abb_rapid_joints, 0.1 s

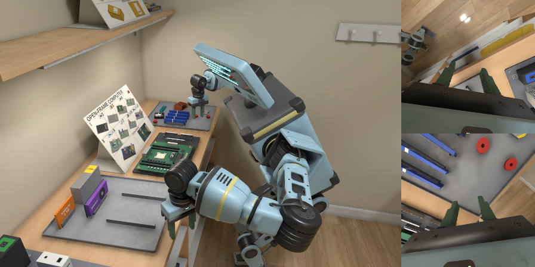R joints 121 104 -78 135 -82 96 -85, 305 -448 70, 1 0 -100, -89 -45 -1, 45. L joints 143 74 -97 109 -81 99 -27, 459 411 112, 0 0 -100, 89 46 1, 58. Torso joints 316. Base. Camera 492 1002 786, -12 -86 -50, -99 13 2
T_ROB_R: MoveAbsJ [121.0,103.8,-77.8,134.7,-82.5,96.5,-85.1], vmax, fine, tool0;
T_ROB_R: g_MoveTo 44.8;
T_ROB_L: MoveAbsJ [142.9,73.8,-97.4,109.0,-81.2,99.0,-26.9], vmax, fine, tool0;
T_ROB_L: g_MoveTo 57.6;
Set_torso [316.0];
Set_base [0.0,0.0,0.0];

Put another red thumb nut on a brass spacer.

T_ROB_R: MoveAbsJ [122.6,114.0,-79.6,132.8,-83.0,97.3,-112.8], vmax, fine, tool0;
T_ROB_L: MoveAbsJ [143.0,73.7,-97.3,109.0,-81.1,99.2,-26.9], vmax, fine, tool0;
Set_torso [314.6];
Set_base [-0.1,-0.1,0.0];
